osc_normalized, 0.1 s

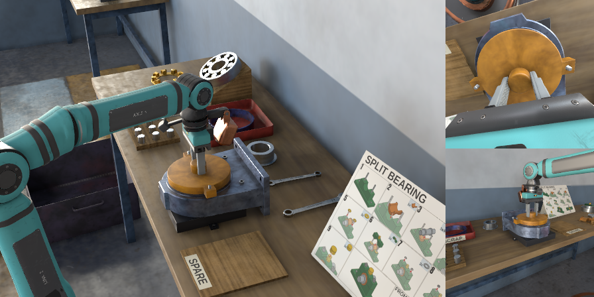R 520 78 135, 0 0 -100, 25 97 0, 43. Camera -222 -1222 1054, 46 73 -50, 83 -56 -5

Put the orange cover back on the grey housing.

[0.000, 0.000, 0.000, 0.000, 0.000, 0.000, 0.40]
